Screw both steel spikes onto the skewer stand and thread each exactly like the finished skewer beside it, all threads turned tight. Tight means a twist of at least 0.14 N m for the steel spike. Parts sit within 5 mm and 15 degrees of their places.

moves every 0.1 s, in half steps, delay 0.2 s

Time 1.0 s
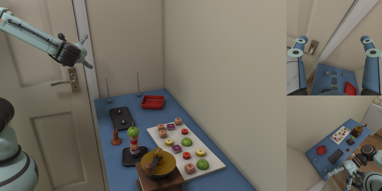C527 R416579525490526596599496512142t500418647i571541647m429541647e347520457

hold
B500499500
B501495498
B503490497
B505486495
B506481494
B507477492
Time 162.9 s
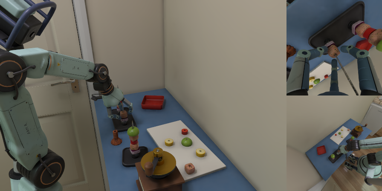C527 R465638483531590532563455563041t500472646i524514647m475515647e400551396

R502460494498502499500
R534450489495506505500
R572448487488510511500i499500500m501499499
R599460487486512513500t500503499i495497498m506496498
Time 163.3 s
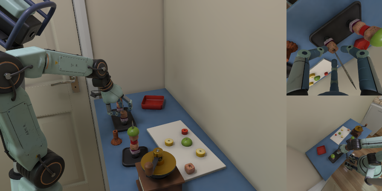C527 R466633482531590531564456563041t500472646i525514647m475515647e399551395

R613474484488514511500t500502501i498499500m502498500
R618484480495518505500t500502500i497498499m504498499
R617488475498520499500t500499501i501501501m499501501
R614490466501522496500t500500501
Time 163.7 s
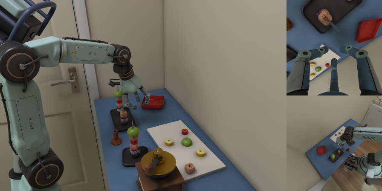C527 R487625479525595520574468559035t500474646i522513646m478513646e404550409

R612494459501524496500t500500501
R607496452496524507500t500501500
R603502444490524520500t500500499
R594516448484520535500
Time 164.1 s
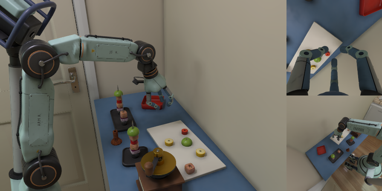C527 R512623471528595516582468547036t500474647i522513647m477513647e416552419

R575528455479514544500
R546540471483510530500
R518544487492506514500
R501526498
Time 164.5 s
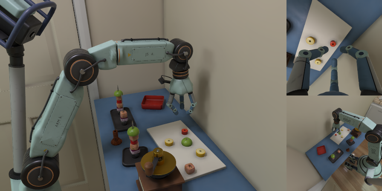C527 R530627459503600502593497537037t500474646i522513647m477513647e442563429

hold
hold
hold
R502520501
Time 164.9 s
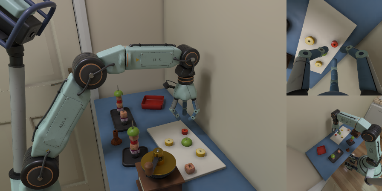C527 R530632459500600500593500536037t500474646i522513647m477513647e448567430

R504544499
R504562499
R502568501
R500558500
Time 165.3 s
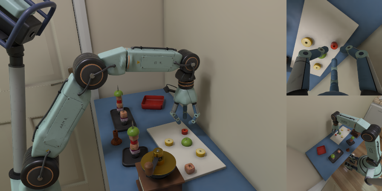C527 R531638459500600500593500536037t500474646i522513647m477513647e449567430

R500542500
R500520500
R500506500
hold
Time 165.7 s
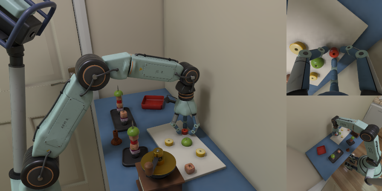C527 R531649459500600500593500536037t500474646i522513647m477513647e450569431

Rt500504500i496497500m505497500
hold
Rt500504501i496497500m505497500
Rt500504501i495497500m505497500
Rt500505500i495498500m505497500
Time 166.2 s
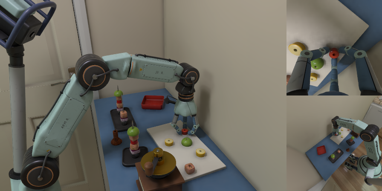C527 R531649459500600500593500536029t500477646i519511647m481511647e451569431

Rt500506500i495497500m505497500
Rt500504498i496498498m504497497
Rt500506497i493496496m508495495
hold
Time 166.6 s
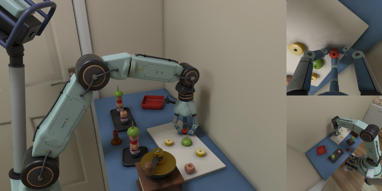C527 R531649459500600500593500536023t500480648i517510648m484510648e451569431

Rm507496497
hold
hold
R500480500
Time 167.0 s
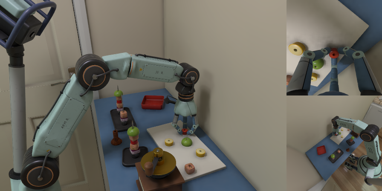C527 R531649459500600500593500536022t500481647i516509647m484509647e451569431

R495458503501500498500
R468440512506496485500
R436432521513490470500
R411432529516484459500
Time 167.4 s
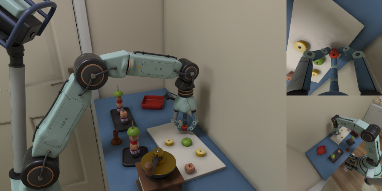C527 R530643459502600501593498536022t500481647i516510647m484509647e449568431

R401438532516482459500
R401440534512480474500
R400440536504478493500
R404444537498476501500
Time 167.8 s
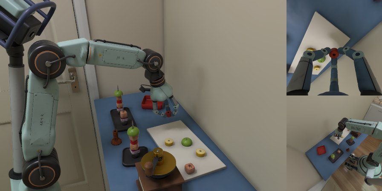C527 R511629466529595514583468545022t500481647i516510647m484509647e421553422

R404444539496476505500
R402444538493476510500t500505498i494496497m507497497
R401444540487478517500
R407450540477482529500
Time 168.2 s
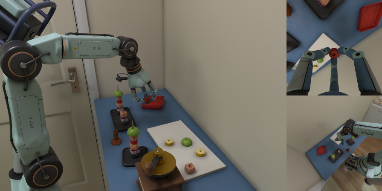C527 R490616474527595518574468559022t500481647i516510647m484509647e405550412

R414456540469484537500
R432474533474488532500
R452492522486494519500
R475498507495498509500
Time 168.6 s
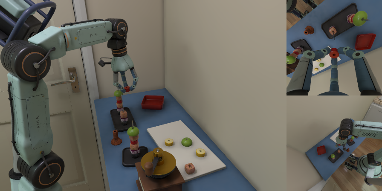C527 R470606482506600503569493572022t500481647i516509647m484510647e410551412

R493500502
hold
R499500502499500502500
R500500500
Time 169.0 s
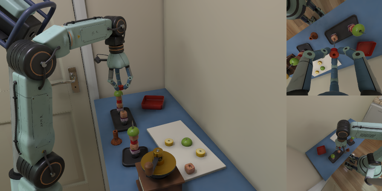C527 R466606484501600500568500573022t500481647i516509647m484510647e413551415

R500502500
R500516500
R498530499
R498538499
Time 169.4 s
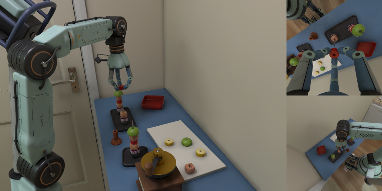C527 R466606484500600500568500573022t500481647i516509647m484510647e413551415

R500542500
R500556500
R499570502
R500576500
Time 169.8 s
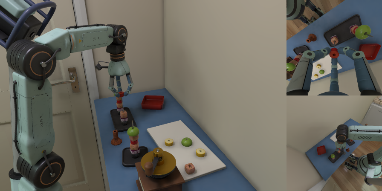C527 R465615484500600500568500573022t500481647i516509647m484510647e413551415

R502572501
R500554500
R500536500
R500518500
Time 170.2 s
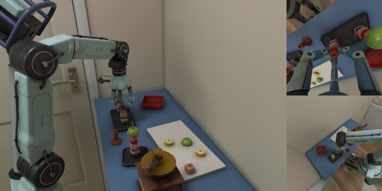C527 R465631484500600500568500573022t500481647i516509647m484510647e414552416

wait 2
Rt500504499i495497498m505497498
Rt500501499i498499499m502499499
Rt500499500i501501500m499501500
Rt500497500i503502500m497502500
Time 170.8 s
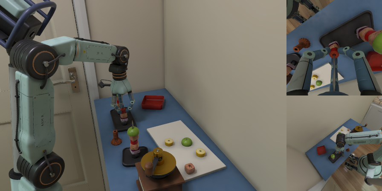C527 R465634484500600500568500573023t500480647i517510647m484510647e414552416

Rt500495500i504502500m496503500
Rt500494500i506503500m494503500
Rt500496500i504502500
Rm497501500
hold
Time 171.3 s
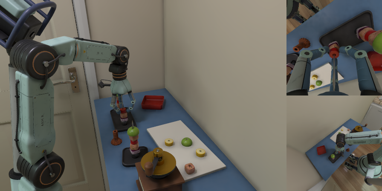C527 R465634484500600500568500573035t500474647i522512647m479513647e414552416

hold
R500498500
hold
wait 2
R500480500
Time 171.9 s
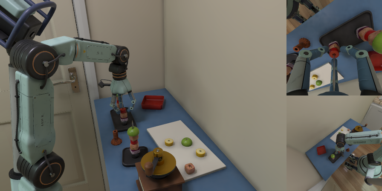C527 R465634484500600500568500573037t500473647i523513647m477513647e414552416

R500456500
R501428498
R503408497
R517404490503506497500
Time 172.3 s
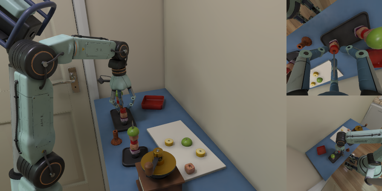C527 R465627484500600500568500573037t500473647i523513647m477513647e414551416

R539414480507514490500
R567450461516522480500
R590486447522530473500t500498500i502501500m498501500
R599508439524536474500
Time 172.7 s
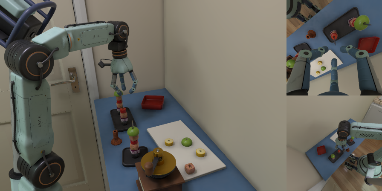C527 R472608481506600504573493568037t500473647i523513647m477513647e412551414

R599516439521536477500
R598520434515540485500
R593522429508542494500
R588524423505544497500
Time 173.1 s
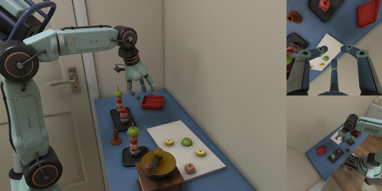C527 R493610468525595516585470544041t500472647i525514647m475514647e404550411

R580524417506546500500
R570524408506548500500
R564526400506548500500
R551526396506548500500
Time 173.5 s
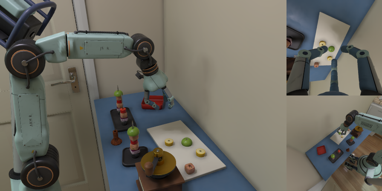C527 R511614451530595512594469512041t500471647i525514647m475514647e408551417

R541528391506550502500
R529530390499552504500
R524532393490550507500
R521536396483546508500
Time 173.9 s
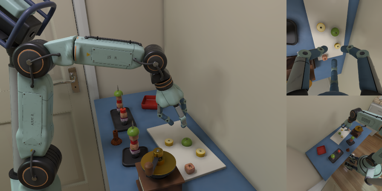C527 R521620428532595506592470476041t500471647i525514647m475514647e414552420

R519540405481540507500
R512542435488526505500
R507540467493512502500
R501526488
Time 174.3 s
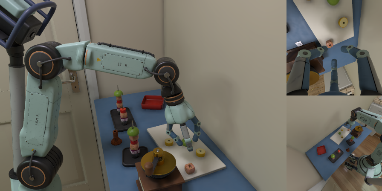C527 R525627406526596487583471452041t500471647i525514647m475515647e422554420

R501510498498502499500
hold
R500500500
R500502500
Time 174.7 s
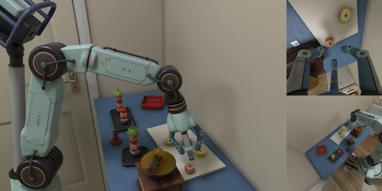C527 R526632404525596484581471449041t500471647i525514647m475514647e425554419

R498518499500508500500
R498538499500514500500
R500554500500516500500
R500562500500514500500
R500552500500508500500
